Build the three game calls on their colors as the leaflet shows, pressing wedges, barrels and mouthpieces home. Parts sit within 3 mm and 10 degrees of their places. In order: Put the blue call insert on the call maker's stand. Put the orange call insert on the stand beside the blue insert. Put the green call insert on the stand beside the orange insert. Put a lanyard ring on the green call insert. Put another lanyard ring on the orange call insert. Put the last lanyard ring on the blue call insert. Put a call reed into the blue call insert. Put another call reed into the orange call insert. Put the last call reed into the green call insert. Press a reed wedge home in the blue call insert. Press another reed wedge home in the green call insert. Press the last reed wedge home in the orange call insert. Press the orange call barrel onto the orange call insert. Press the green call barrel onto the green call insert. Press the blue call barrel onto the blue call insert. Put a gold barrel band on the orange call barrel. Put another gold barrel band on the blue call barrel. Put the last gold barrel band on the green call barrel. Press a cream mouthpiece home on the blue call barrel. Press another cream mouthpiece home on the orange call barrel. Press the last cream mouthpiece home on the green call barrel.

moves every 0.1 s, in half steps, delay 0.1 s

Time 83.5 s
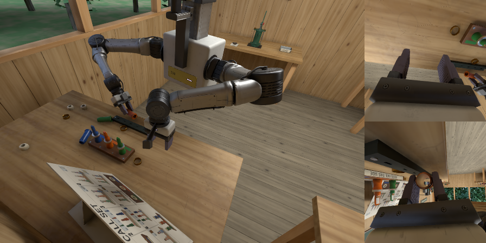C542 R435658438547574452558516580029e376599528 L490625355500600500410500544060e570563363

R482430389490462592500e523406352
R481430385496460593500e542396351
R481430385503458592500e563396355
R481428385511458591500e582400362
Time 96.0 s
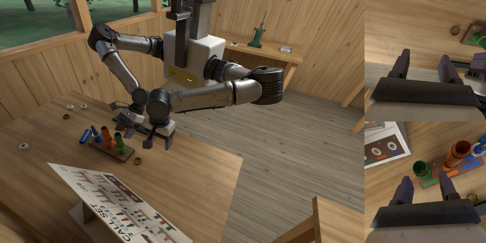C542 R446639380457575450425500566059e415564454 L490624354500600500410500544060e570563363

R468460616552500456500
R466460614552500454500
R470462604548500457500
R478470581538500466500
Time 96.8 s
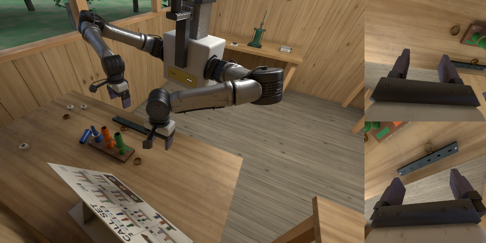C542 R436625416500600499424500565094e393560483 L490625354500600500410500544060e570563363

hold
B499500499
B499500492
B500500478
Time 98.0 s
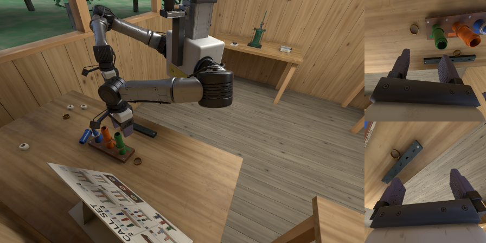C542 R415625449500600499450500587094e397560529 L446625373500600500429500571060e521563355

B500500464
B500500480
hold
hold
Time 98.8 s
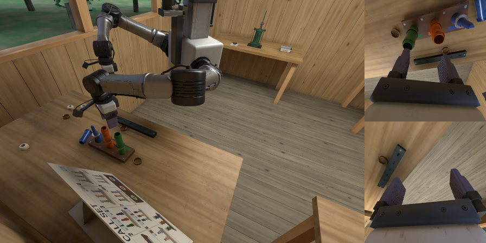C542 R411625459500600500458500591094e400560538 L435625380500600500436500577060e511563356

L457502515511482498500
L429504526519470497500
L409504533523462496500
L394504539526458492500
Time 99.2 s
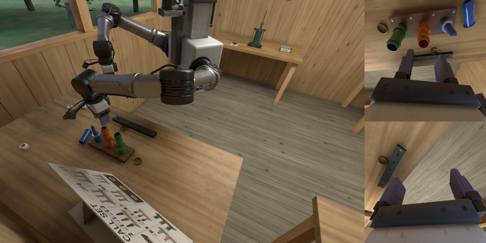C542 R411625459500600500458500591094e400560538 L421625385502599512422494562046e498566360

L387506542526454490500e401528554
L389514542526452488500e400540560
L396526539527454486500e404552565
L418558531525460486500e420568555
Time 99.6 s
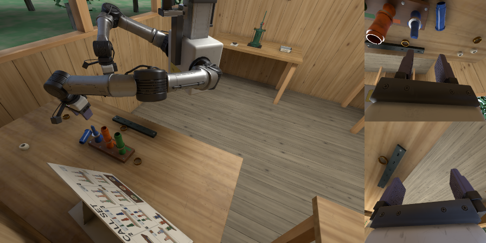C542 R411625459500600500458500591094e400560538 L398628394503595532405493531046e477574373

L441588522520466487500e442576543
L472606511516476491500
L491604505511484494500
L500582500507488495500
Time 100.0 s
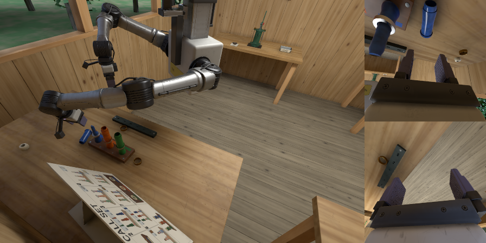C542 R411625459500600500458500591094e400560538 L390648397504589545401498512046e468590379

L500558500503492496500
L498528500500496498500
L500510498
hold
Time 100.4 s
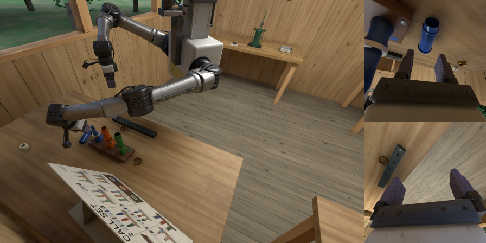C542 R411625459500600500458500591094e400560538 L390656397504589546400500508046e467595380

hold
L500516500
L500534498
L500548500502500500500
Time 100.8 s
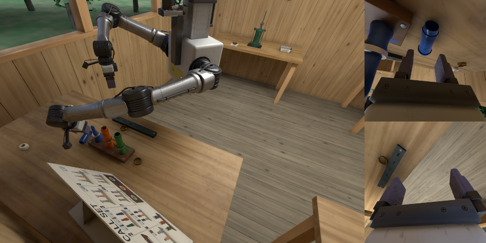C542 R411625459500600500458500591094e400560538 L390658397504589546400500508046e467596380

L500548500
L500540500
L500526500500500500460
L498512500500500500460
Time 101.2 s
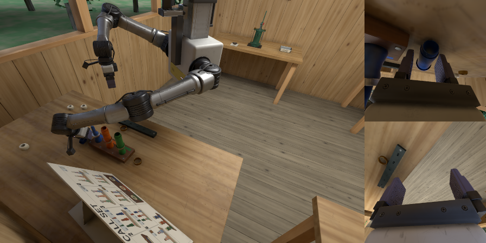C542 R411625459500600500458500591094e400560538 L390667397504588547400500508046e466603382

L500504500500500500460
hold
hold
L500500500500500500463
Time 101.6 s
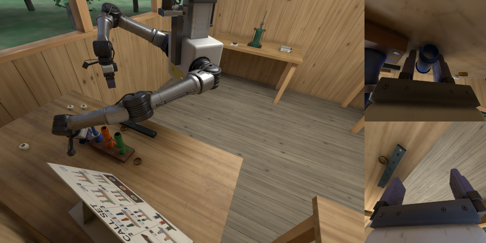C542 R411625459500600500458500591094e400560538 L390668397503588547400500508030e466604382

hold
hold
L500496500498500502500
L498474498491502507500
L497448493479506515500
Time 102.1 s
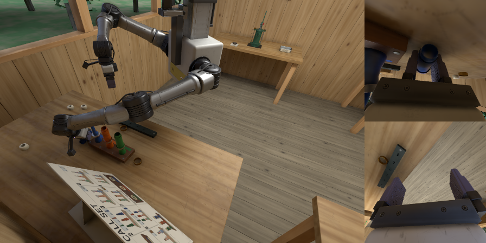C542 R411625459500600500458500591094e400560538 L390668397503589546400499508029e466604382

L493418491456514529500e527390470
L492398488436522542500e534354479
L493382485421526547500
L499376484413526546500
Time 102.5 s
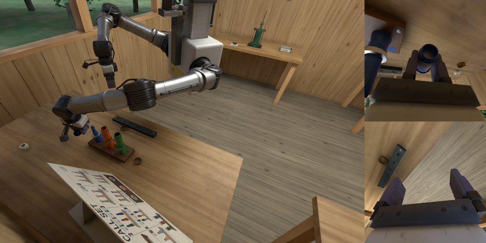C542 R411625459500600500458500591094e400560538 L388652395487597518404483520029e472582377

L517394487410526539500
L539420484411524533500
L564450483414520528500
L585472480417514524500e515442543
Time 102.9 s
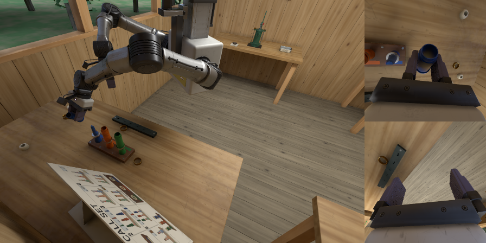C542 R411625459500600500458500591094e400560538 L394629391453577457419481555029e479544390

L578496485428510520500e501494506
L548518492449506516500e482532487
L519524497470502509500e478538488
L504514499e487522494
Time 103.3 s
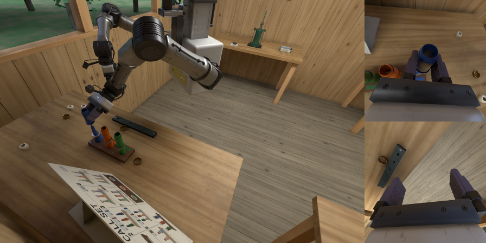C542 R411625459500600500458500591094e400560538 L407629388441544433424498565029e478547390

L502504500
L500500500
hold
hold
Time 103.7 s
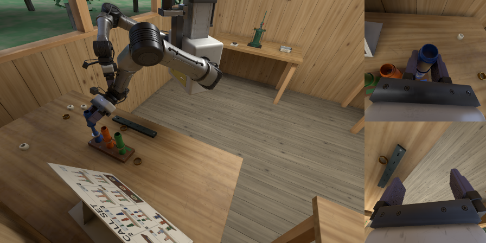C542 R411625459500600500458500591094e400560538 L408630388441542431424500565029e477548389

L500506500500502500500e502510490
L500516500500504500500e502522478
L502538500e496548463
L500556500500502500500e489572456
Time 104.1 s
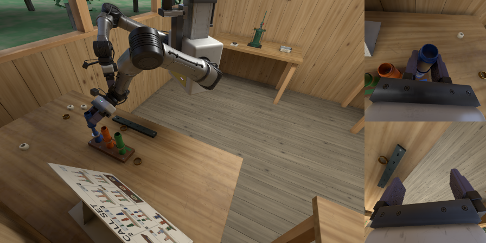C542 R411625459500600500458500591094e400560538 L408632388440542432425500567029e477550387

L500562500e489580460
L500556500e491572468
L498542498e496554477
L496532497e499540482
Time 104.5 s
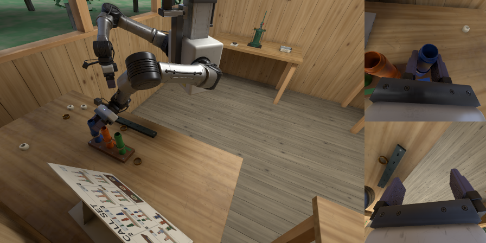C542 R411625459500600500458500591094e400560538 L408644388439541432426500567029e475567378

L499528496
L499522496
L500506498e506514489
L502494500e516514478
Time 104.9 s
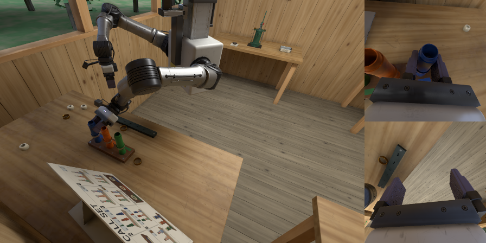C542 R411625459500600500458500591094e400560538 L408645388439541432426500567029e476570376

L502490500e513508484
hold
hold
hold
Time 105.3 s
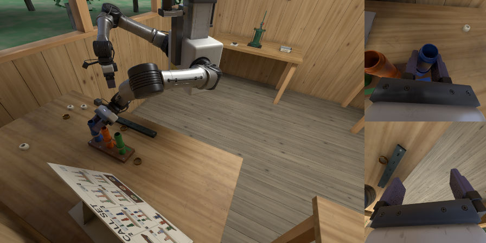C542 R411625459500600500458500591094e400560538 L408644388439542433426500567029e478571374

L500504500
L500510500500500500512
hold
hold
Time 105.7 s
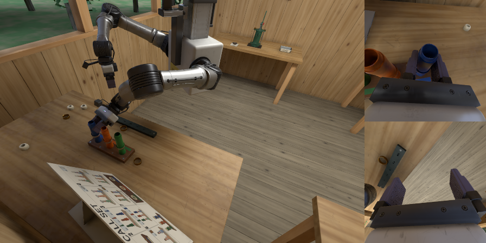C542 R411625459500600500458500591094e400560538 L408645388439542433426500567029e477572374

hold
hold
hold
L502496502
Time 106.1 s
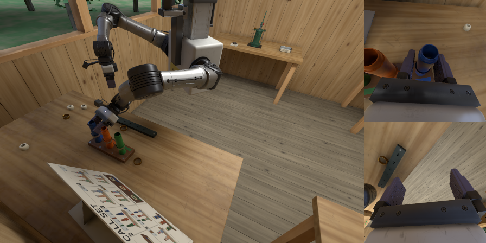C542 R411625459500600500458500591094e400560538 L408645388439542433426500567041e477572374

L512478514
L522456524505500497540
L528438525522498479540
L535432522543498461540e572456458
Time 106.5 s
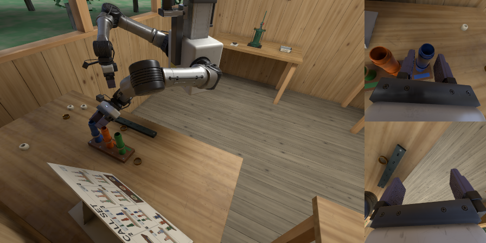C542 R411625459500600500458500591094e400560538 L412637393442550435425500567041e481565373

L559446522560500445540e590488436
L587466525569502439540e595512431
L600476529572502437540
L600476529569500439500
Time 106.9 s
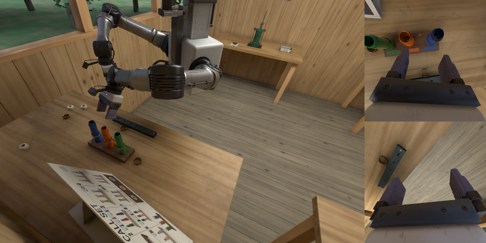C542 R412625459500600500458500591094e400560538 L428628398473592470426500567072e500564360

L581478524557500451500
L558486516540500466500
L531494509521500481500
hold
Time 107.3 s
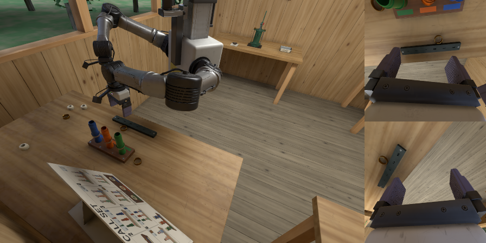C542 R411625459500600500458500591094e400560538 L441625401498600499426499567094e508567356

hold
L500502500500500498500
hold
B500500501
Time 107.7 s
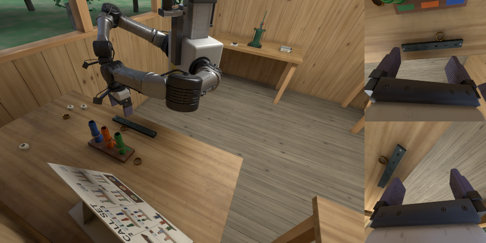C542 R411625459500600500458500591094e400560538 L442625402500600500426500567094e508567355

B500500508
B500500521
B500500537
B500500551
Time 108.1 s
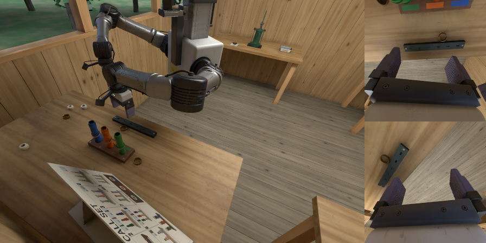C542 R413625455500600500455500589094e399560535 L445625399500600500423500564094e512567355

B500500562
B500500568
B500500570
B500500567
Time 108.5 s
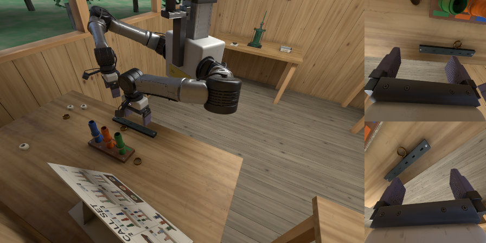C542 R423625435500600500439500579094e394560512 L465625386500600500412500548094e536567355

L500500500 B500500560
B500500550
B500500537
B500500521
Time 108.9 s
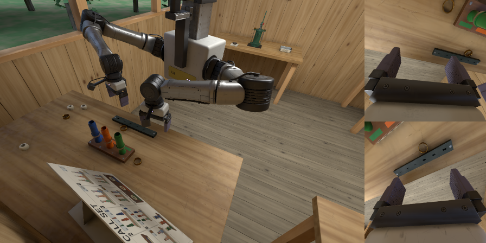C542 R435625418500600500426500567094e393560485 L486625377500600500405500532094e565567361

hold
hold
hold
hold
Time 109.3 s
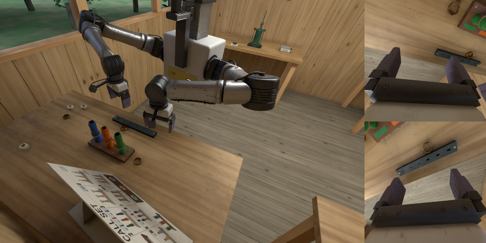C542 R436625417500600500425500566094e393560484 L487625377500600500405500531094e566567362

hold
R473508505500504500460 L481510515500502500460
R441520512500510500460 L458522529500504500460
R408530519500516500460 L433536547500504500460
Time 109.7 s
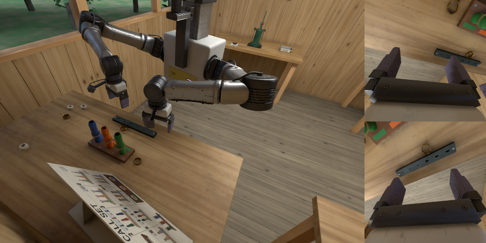C542 R430627418500600499427500568089e391562487 L483627380500600500405500532094e561568361

R389536522500518500463e466530555 L419544559500504500500e400508505
R376540523500520500500e468532557 L412548566500506500500e388510513
R374542525500520500500e472534556 L410548566500508502468e385518519
R374542525500520500500e475534549 L410550566500508502500e388524525
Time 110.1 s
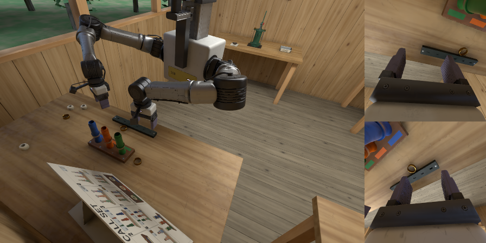C542 R408634422500600500436500577057e385567496 L467636391501600500406501535071e544569363

R374542525500520500500e481534541 L409550568500508500500e389528532
R374540525500520500500 L407550567500506500500e390536540
R374542525500520500500 L407550567500506502500e399534546
R376540523500520502500 L412550564500506502500
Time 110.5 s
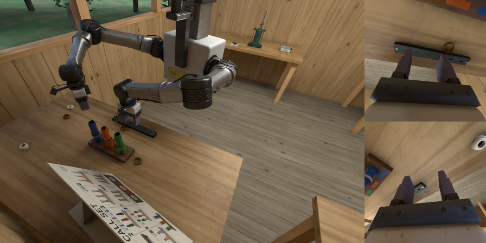C542 R381643428501600500449501586052e381575506 L447646406501600500408501540052e520576370

R376542523500520502500 L421550558500506500500
R379540522500520500500 L447548540
R387542521500520500500 L475544518500504502500
R423546513500514502500 L494528501
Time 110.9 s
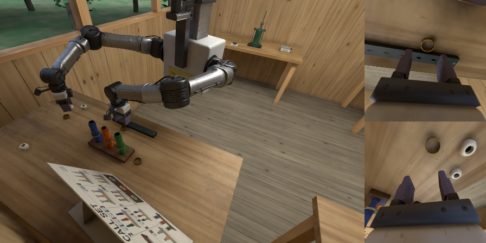C542 R351653434501600500464500593052e379585507 L433658417501600500410501544052e501586381

R461546505500508502500
R486528500 L500500498
R498510498
hold
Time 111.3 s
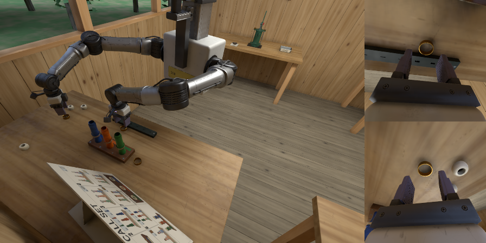C542 R346660435500600500467500594052e378589505 L433659417500600500410500544052e501586381

hold
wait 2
R498498498
hold
R500498498
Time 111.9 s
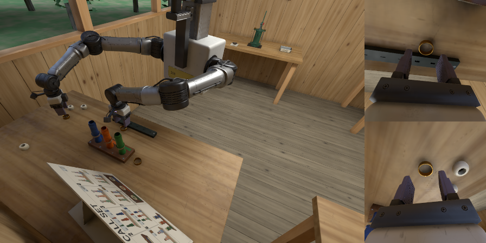C542 R346660434500600500467500594052e378589505 L432659417500600500410500544052e501586381

hold
hold
hold
L498524502
L497546504
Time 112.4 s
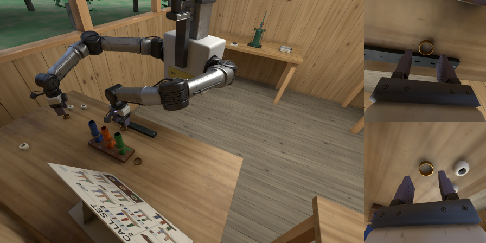C542 R346659434500600500467500594052e379589505 L432661416500600500410500544052e500587381

L497550504
L500538500500498500477
L500520498
L500506500
